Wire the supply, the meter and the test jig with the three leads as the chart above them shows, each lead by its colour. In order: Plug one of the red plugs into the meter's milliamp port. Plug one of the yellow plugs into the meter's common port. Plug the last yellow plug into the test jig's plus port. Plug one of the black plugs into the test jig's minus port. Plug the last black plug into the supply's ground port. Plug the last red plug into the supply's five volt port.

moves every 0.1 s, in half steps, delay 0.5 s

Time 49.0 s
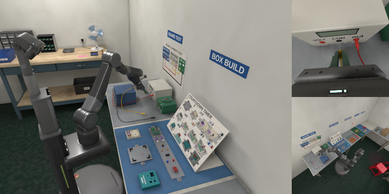C530 R507705624554583516530500404011e445598548

R521496506502500499500
R528496508
R535496510
R535496510
R523500502
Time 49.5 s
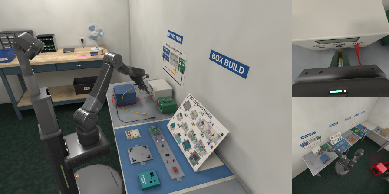C530 R511705625553583516530499405011e448600548

hold
hold
R506498495
R502498493502500496519
hold
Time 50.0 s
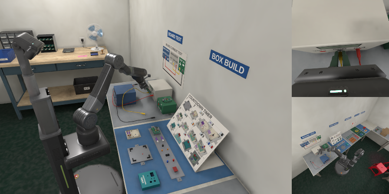C530 R515705627552584517530500405011e450601549

R502498493
hold
hold
hold
hold
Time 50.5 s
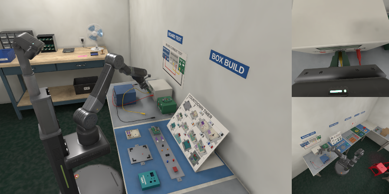C530 R515705627553583518531501405012e449601549

R497498497
R495498497500500500470
R495498497
R496498498
hold
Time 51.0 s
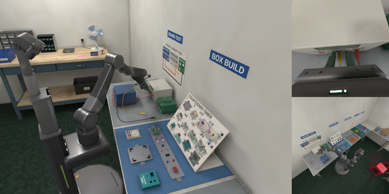C530 R515705626554583517530500405030e449601549

hold
hold
hold
hold
R505498496
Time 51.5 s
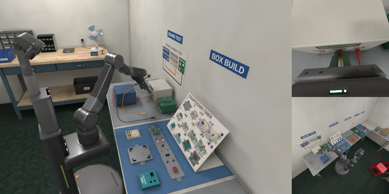C530 R515705627554583517530500405010e449601549

R510498497
R516496500
R520496502
R518496500
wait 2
R507498496
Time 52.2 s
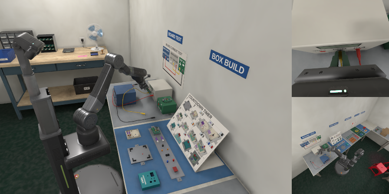C530 R515704627552583517531500405010e449601549

R500500494
R498500494
R498500491
hold
hold
R499500493498502501520
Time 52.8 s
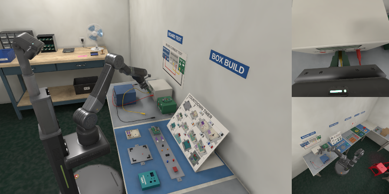C530 R515705627553583517531500405010e450601549

hold
hold
hold
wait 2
R497488497
R495470497
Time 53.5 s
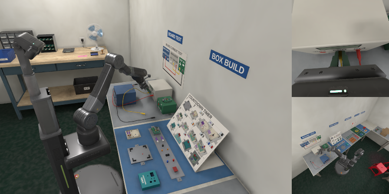C530 R515705627553583518531501405018e449601549

R490448495
R489434493
R488428489502500499500
R487428485503502495500
R486444468503510495500
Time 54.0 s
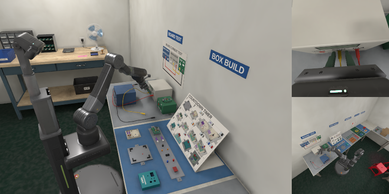C530 R515702626553583517530500405030e448600548

R481470440502518496500
R480490415500526494500
R477498396501532492500
R475504387501534492500
R473506386501534489500
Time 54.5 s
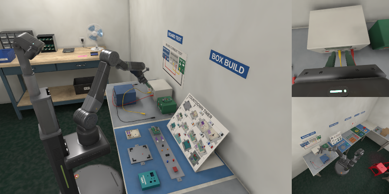C530 R511685623556581517527501404030e441591540

R475506385501534486500
R473504386503532485500
R473504386503530485500
R473504386504528483500
R476514392501524483500
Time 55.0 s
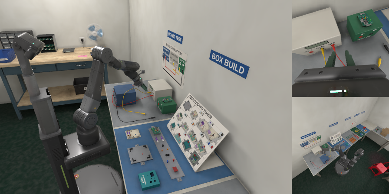C530 R505685596564577501500501400030e433583529

R482528402497522487500
R490548424492518494500
R498564449489512502500
R504564473488506505500
R505552488
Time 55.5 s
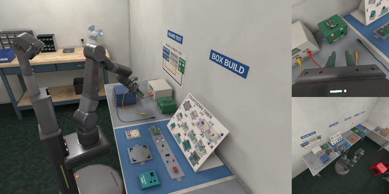C530 R498687566573566485475507403030e425578519

R503532495
R500512497
hold
hold
hold
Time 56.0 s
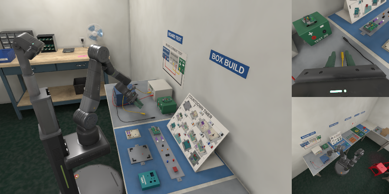C530 R497701555572564474466500406030e432582527

hold
hold
hold
R500500500
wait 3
R502510496
R505524490
R509534489
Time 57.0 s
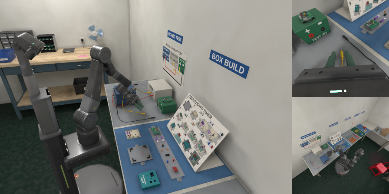C530 R498703554572564474466500406030e433583529

R512538490
R511532491
R508524494
hold
R502502499
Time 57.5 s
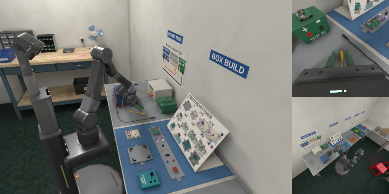C530 R499708553572564474466500406030e436585532

hold
R499500498500500500470
hold
hold
hold
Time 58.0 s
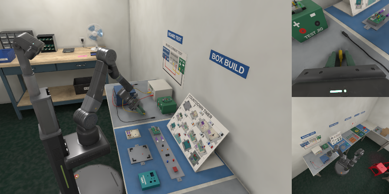C530 R501713552572564474466500406030e440588535

hold
hold
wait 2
R499480498502500499500
R498458501503498497500
R503442510507490496500
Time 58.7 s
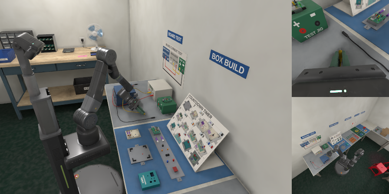C530 R501713552572564474466500406011e440588535

R515438521510480497500
R534454537507464496500
R547476549502452499500
R557492557496446501500
R559498557496444501500
R557508551494450500500
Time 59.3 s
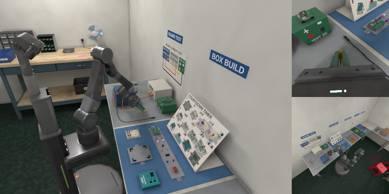C530 R503701556576564485476505403011e433582526

R554516541494462500500
R543520529496480498500
R529520515499492498500
R512512505500498500500
hold
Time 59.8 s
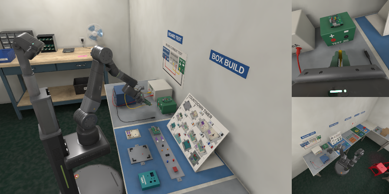C530 R519701570575564518523501403011e438583523

hold
hold
hold
R507498502
R514498504
